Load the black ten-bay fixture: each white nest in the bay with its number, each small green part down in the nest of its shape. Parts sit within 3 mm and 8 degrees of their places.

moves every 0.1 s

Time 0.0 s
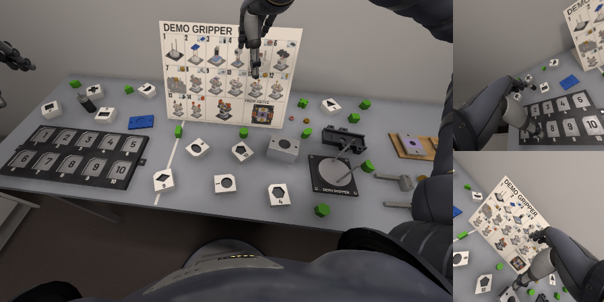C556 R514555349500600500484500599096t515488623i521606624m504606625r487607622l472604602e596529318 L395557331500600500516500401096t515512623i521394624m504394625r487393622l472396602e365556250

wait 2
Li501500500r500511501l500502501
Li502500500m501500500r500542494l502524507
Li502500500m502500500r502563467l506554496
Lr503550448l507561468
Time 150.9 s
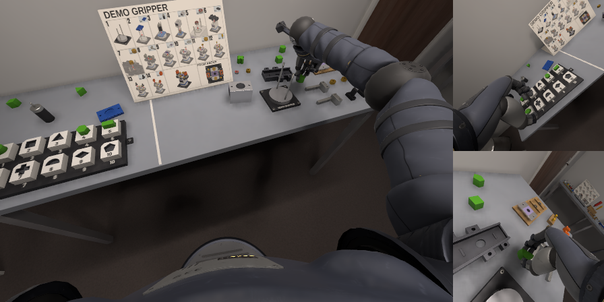C556 R576613417500600500582500558013t515533624i524561625m507561625r490540563l479539556e583558326 L377550288500600500516500401037t515479624i524427626m506427626r490459566l479461560e372540195

R464455517500475500500l500500498e490478506
R451459518500467500500r500500497l500500498e489479504
R442471508500462500500e497487501
R440485493500460501500r500501497l500501498e510497497
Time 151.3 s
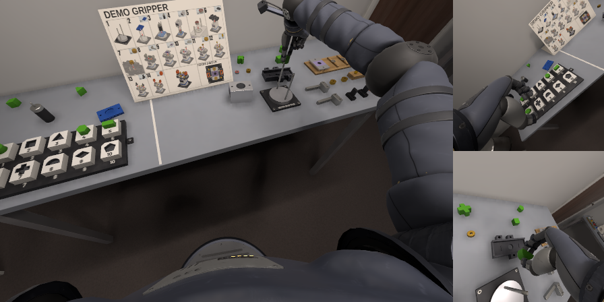C556 R554595423501600500542500591013t515533624i524561626m506561625r490540559l479540553e580550328 L377550288500600500516500401037t515479624i524427626m506427626r490459566l479461560e372540195

R444495475500459501500e525503491
R451500461500459501500e532504489
R457501452500459501500r499501498l500501498
R461500447500459501500
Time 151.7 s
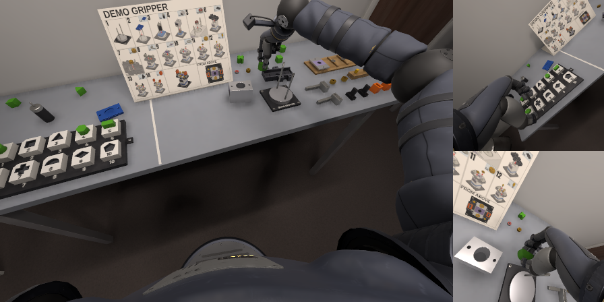C556 R535594409501600500490500599013t515533624i524561626m506561625r490541557l478541552e591551324 L377549288500600500516500401037t515479624i524427626m506427626r490459566l479461560e372540195

R464500444499458501500
R466502443499458500500
R466505443499459500500e513506492
R465509445499460501500e506507496
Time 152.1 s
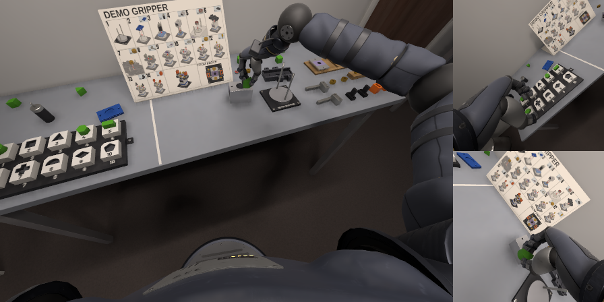C556 R518596382501600501429500570013t515533624i524561626m506561625r490542556l478542551e600554319 L377550288500600500516500401037t515479624i524427626m506427626r490459566l479461560e372541195

R465520450499462501500e500513499
R466529458498466501500
R473528471498475500500
R482520483499484500500
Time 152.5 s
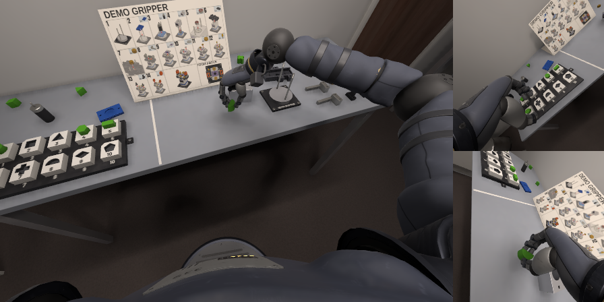C556 R505606367501600500406500534013t515533624i524561626m506561625r490542556l478542551e597560320 L377550288500600500516500401037t515479624i524427626m506427626r490459566l479461560e372540195

R492511492
hold
hold
hold
R500500500 B500500501
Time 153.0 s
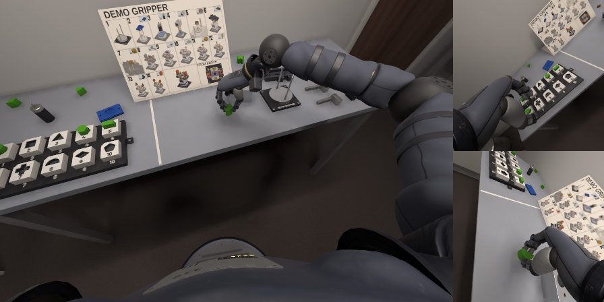C556 R504607366500600500405500530013t515533624i524561626m506561625r490542556l478542551e596561321 L377550288500600500516500401037t515479624i524427626m506427626r490459566l479461560e372540195

B503500507
R500500499500499500500 B510500518
B517500531
R498501502 L499501502 B523501543
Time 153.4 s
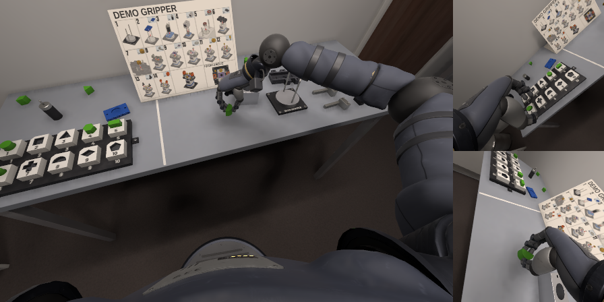C556 R504607366500600500405500530013t515533624i524561626m506561625r490542556l478542551e595562321 L377550288500600501516501401037t515479624i524427626m506427626r490459566l479461560e371540196

L498501501 B528501554
B533502562
R499500500 L499500499 B537502569
B540503574
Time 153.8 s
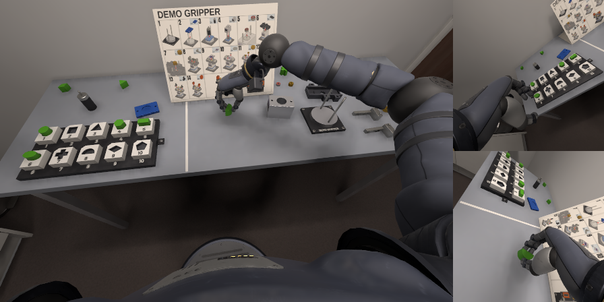C556 R503607366500600500405500530013t515533624i524561626m506561625r490542556l478542551e595562321 L377550288500600500516500401037t515479624i524427626m506427626r490459566l479461560e372540195

B542503577
R499500500 B542503577
L499500499 B541503575
Ri497489496r500501500 B539503572
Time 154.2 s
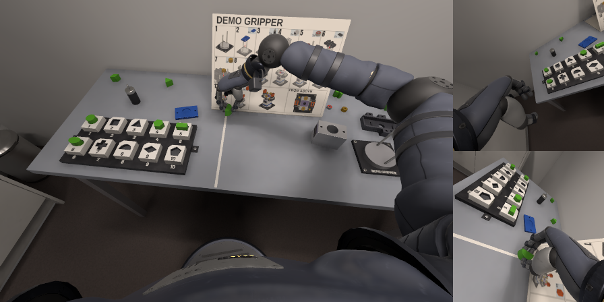C557 R503608365500600500405500530013t515533624i524561626m506561625r490542556l478542551e592562325 L377550288500600500516500401037t515479624i524427626m506427626r490459566l479461560e372540192

B536502566
B532502558
B526502549
R501499499 L501499499 B520501539
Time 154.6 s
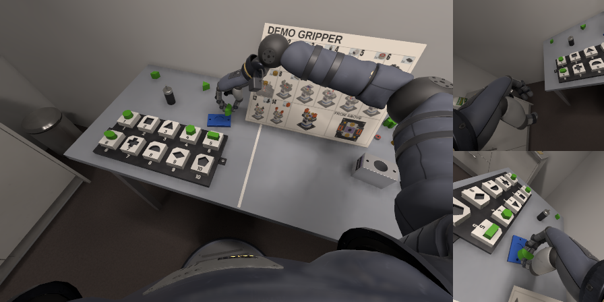C557 R503608365500600500405500530013t515533624i523561625m506561625r490542556l478542551e595561320 L377550288500600500516500401037t515479624i524427626m506427626r490459566l479461560e372540194

L501499499 B514501525
B508501513
R503499499 L502500500
L502500500
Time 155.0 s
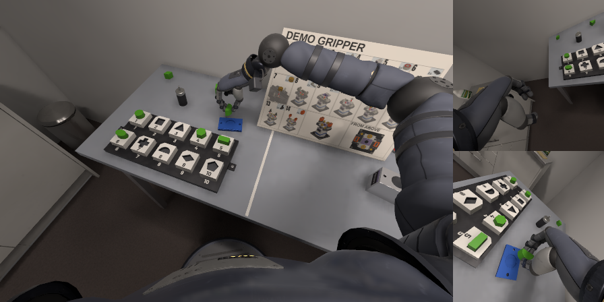C557 R504607365500600500405500530013t515533624i523561625m506561625r490543556l478542551e596561320 L377550288500600500516500401037t515479624i524427626m506427626r490459566l479461560e372540194

R501499499
hold
hold
hold
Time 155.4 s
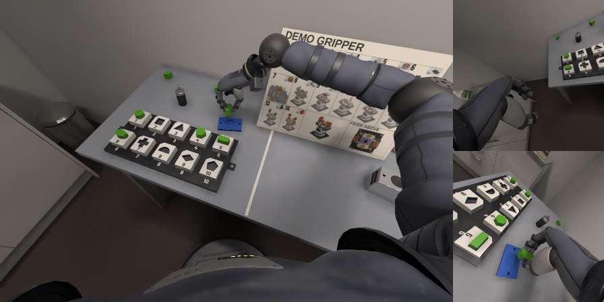C556 R504607366500600500405500530013t515533624i523561625m506561625r490543556l478542551e596562320 L377550288500600500516500401037t515479624i524427626m506427626r490459566l479461560e372540195

hold
R499499499500499500500 B500500500
R494493496500495500500
R487488491500488500500
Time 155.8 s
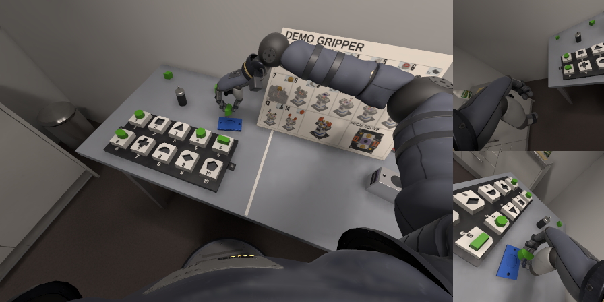C556 R503606365500600500404500527013t515533624i523561625m506561625r490543556l478542551e595561321 L377550288500600500516500401037t515479624i524427626m506427626r490459566l479461560e372540195

R474490482500477500500
R462495473500467500500
R453499467500460500500
R448500465500457500500
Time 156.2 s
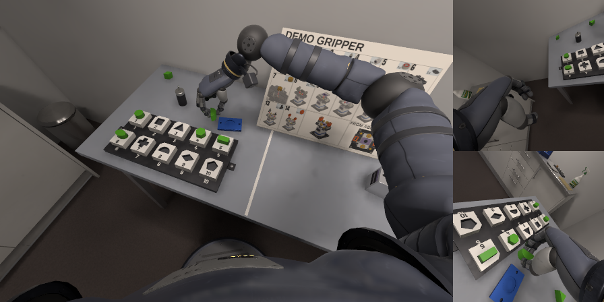C556 R488603355500600500402500482013t515533624i523561625m506561625r490543556l478542551e581563326 L377550288500600500516500401037t515479624i524427626m506427626r490459566l479461560e372540195

R447500463500456500500e435501514
R447499463500456500500e429497509
R449499464500457500500e426497502
R453501466500460500500e427498495
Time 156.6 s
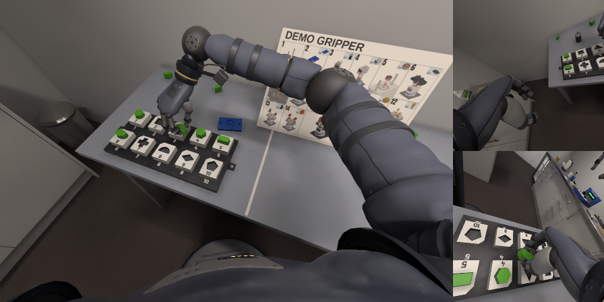C556 R468603341500600500427500432013t515533624i523561625m506561625r490543556l478542551e551563330 L377550288500600500516500401037t515479624i524427626m506427626r490459566l479461560e372540195

R463506474500468500500e438495492
R474512482500477500500t501520493i499489496e457492491
R487515491500487501500e477497494
R496516497
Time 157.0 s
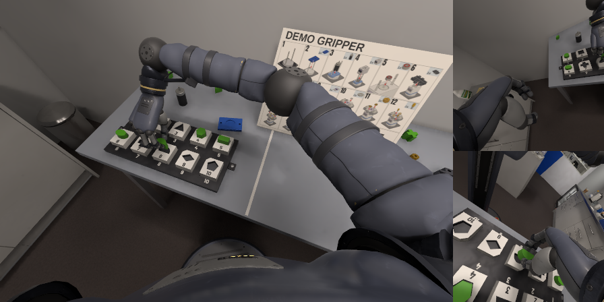C556 R454608330500600500463500407013t515533624i523560625m506561625r490543556l478542551e532561327 L377550288500600500516500401037t515479624i524427626m506427626r490459566l479461560e372540195

R500511500
hold
hold
hold
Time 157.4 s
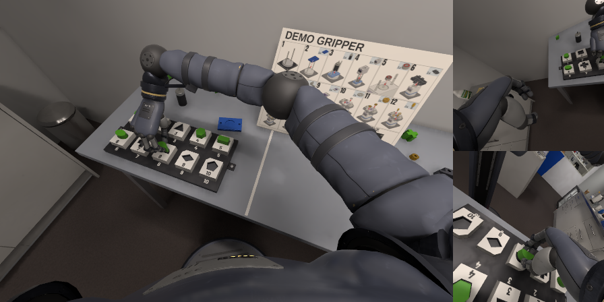C556 R453611330500600500464500407013t514533624i523560625m506561625r490543556l478542551e531563326 L377550288500600500516500401037t515479624i524427626m506427626r490459566l479461560e372540195

R501501500
R501504501500499500500
R500506501
R500506500
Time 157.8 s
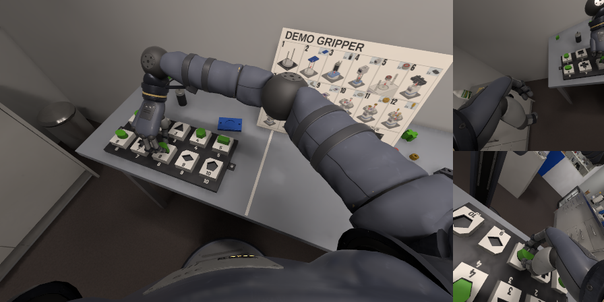C556 R453612330500600500464500407013t514533624i523560625m506561625r490543556l478542551e531563326 L377550288500600500516500401037t515479624i524427626m506427626r490459566l479461560e372540195

R500505500
R500505500
R500506500
R500505500
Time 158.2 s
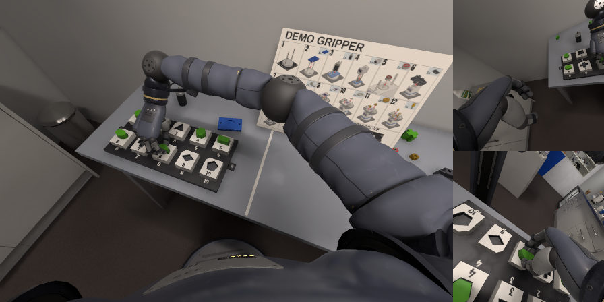C556 R453614330500600500464500407013t514533624i523560625m506561625r490543556l478542551e531565326 L377550288500600500516500401037t515479624i524427626m506427626r490459566l479461560e372540195

hold
hold
Rt501515495i499493497m500492496
R501499500t500505499i500497499m500497499
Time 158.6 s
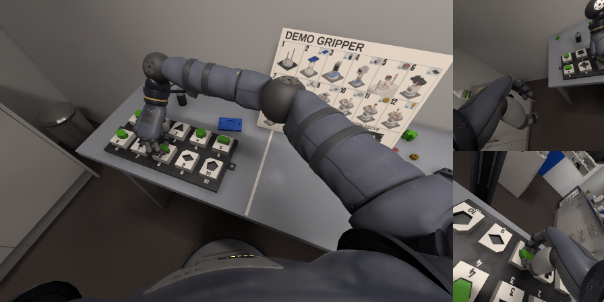C556 R453615330500600500464500407013t514533624i523560625m506561625r490543556l478542551e531565326 L377550288500600500516500401037t515479624i524427626m506427626r490459566l479461560e372540195

R501498500t500499500i500501500m500501500
Rt500498500i500502500m500502500
R500497500t500497500i500504500m500503500
R500495500t500497500i500504500m500504500
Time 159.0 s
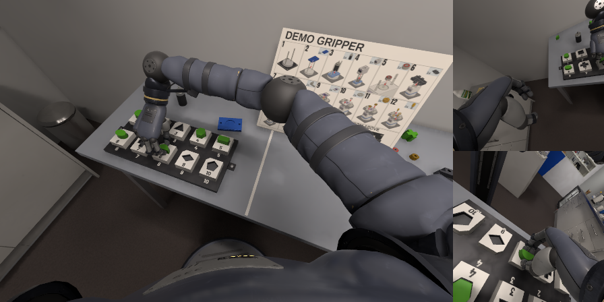C556 R454614330500600500464500407018t514530624i524563625m506563625r490543556l478542551e531565326 L377550288500600500516500401037t515479624i524427626m506427626r490459566l479461560e372540195

R500489500t500490500i500510500m500510500r500500503l500499504
R503481500500502500500t501491500r500499504l500499503e507487504
R514467499500508500500t501494500r500498507l501498505e526479510
R527455499500515500500r500499504l500500503e546477513
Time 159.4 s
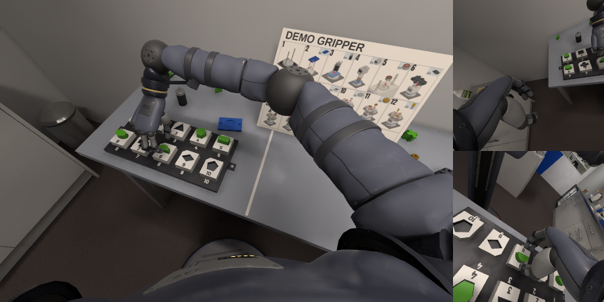C556 R455608330500600500462500407036t515521624i524572625m506572625r490542559l478541554e536559328 L377550288500600500516500401037t515479624i524427626m506427626r490459566l479461560e372540195

R545448499500524500500i500501500r500501503l500500503e570475512
R559449499500532500500r500500502l500500502
R567455499499536500500r500500502
R569464499499538500500l501500501e591479483
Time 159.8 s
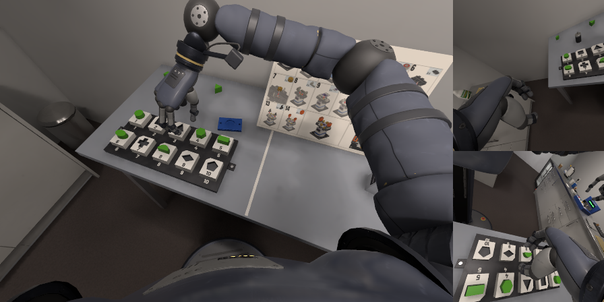C556 R478585330500600501425501434038t515520624i524573625m506573625r490541564l478540558e569550330 L377550288500600500516500401037t515479624i524427626m506427626r490459566l479461560e372540195

R569478500499538500500r500500501l501500501
R568491500499538500500r500499501
R568498501499538500500l500499501
R569499501499538500500r500499501e570496445
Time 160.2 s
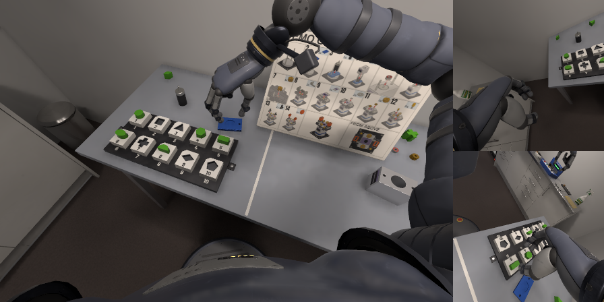C556 R504579330500600501403500478038t515520624i524573625m506573625r490541565l479540559e606545315 L377550288500600500516500401037t515479624i524427626m506427626r490459566l479461560e372540195

R569500501499538500500e561496439
R568500502500538499500
R568500502500538499500
R568499502500538499500
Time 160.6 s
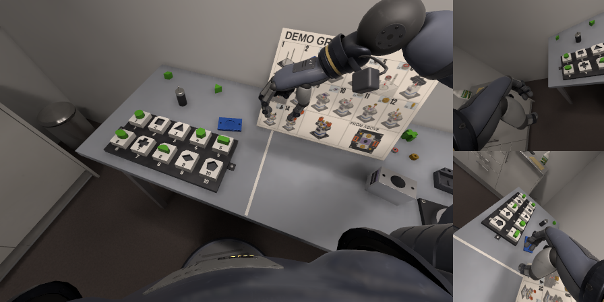C556 R533579331500600500406500534038t515520624i524573625m506573625r490540566l478539559e629546287 L377550288500600500516500401037t515479624i524427626m506427626r490459566l479461560e372540195

R568500502499538500500
R569500502499538500500
R569500502500538499500
R568500502500538499500
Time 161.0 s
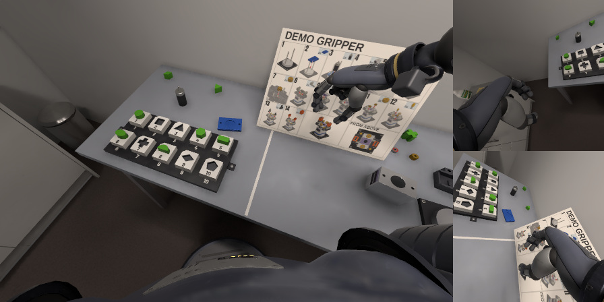C556 R566579332499600500445499583038t515520624i524573625m506573625r490540566l478539559e638549259 L377550288500600500516500401037t515479624i524427626m506427626r490459566l479461560e372540195

R568500501500537499500e502508456
R569500501499538499500e500509463 Le500501499
R569500501499538499500e499506470
R569500500499538499500e498503477
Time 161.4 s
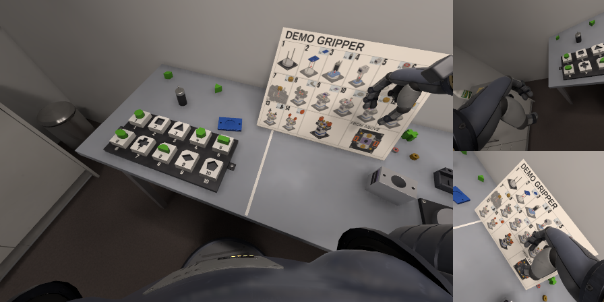C556 R596579332499600500498500600038t515520624i524573625m506573625r490540566l478539559e639552242 L377550288500600500516500401037t515479624i524427626m506427626r490459566l479461560e372540195

R569501499499538499500
R569500498500538499500
R569500497500538499500
R569500497499538499500e500498500
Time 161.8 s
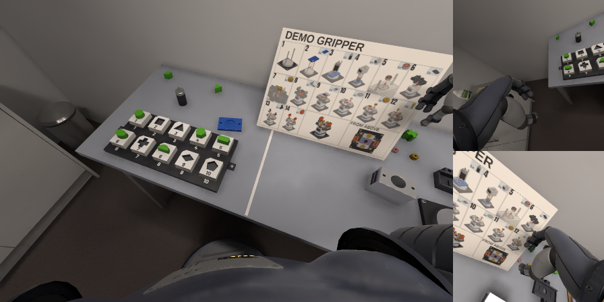C556 R625579331499600501552500586038t515520624i524573625m506573625r490540566l478539559e638552235 L377550288500600500516500401037t515479624i524427626m506427626r490459566l479461560e372540195

R569501496499538499500e501499506
R569506495499539499500e502496509
R568518493499539499500e501495510
R568530491499538499500e503497512
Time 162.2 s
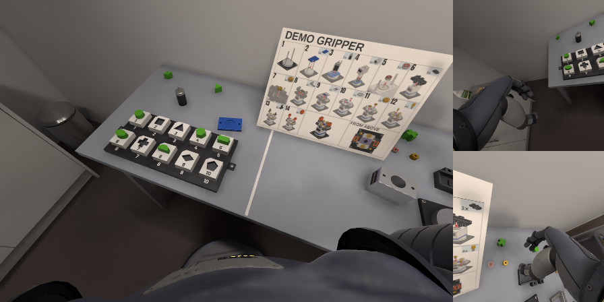C556 R654582328499600500590501544038t515520624i524573625m506573625r490540566l478539559e638551238 L377550288500600500516500401037t515479624i524427626m506427626r490459566l479461560e372540195

R568542489499538499500e503498516
R567549489499538499500e503498522
R563551488500536499500e503498528
R556548487500532499500e502500532
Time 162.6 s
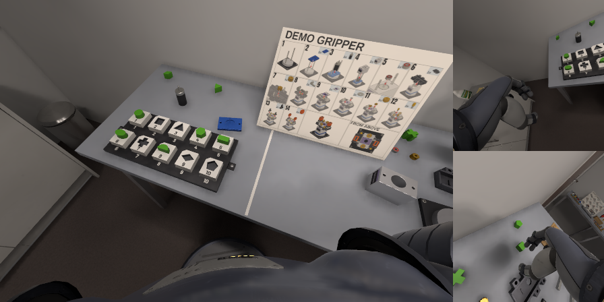C556 R683601323499600500600501491038t515520624i524573625m506573625r490540566l478539559e639550246 L377549288500600500516500401037t515479624i524427626m506427626r490459566l479461560e372540195

R541536490499524499500
R525523494499515499500
R511511498500507499500
hold
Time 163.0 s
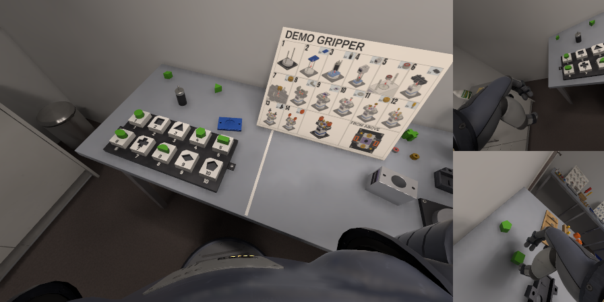C556 R695612320500600500594500466038t515520624i524573625m506573625r490540566l478539559e639550255 L377549288500600500516500401037t515479624i524427626m506427626r490459566l479461560e372540195

hold
hold
hold
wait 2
R500500501
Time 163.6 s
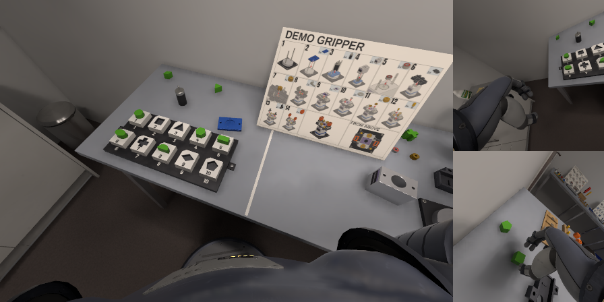C556 R695612320500600500594500466038t515520624i524573625m506573625r490540566l478539559e639550255 L377549288500600500516500401037t515479624i524427626m506427626r490459566l479461560e372540195

hold
hold
hold
R500509500
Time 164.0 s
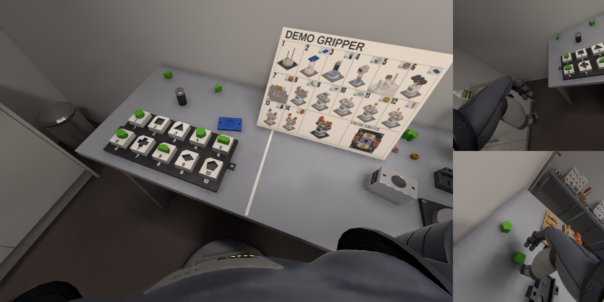C556 R695613320500600500594500466038t515520624i524573625m506573625r490540566l478539559e639550255 L377549288500600500516500401037t515479624i524427626m506427626r490459566l479461560e372540195

R500517500
R500518500
R500514500
R500508500
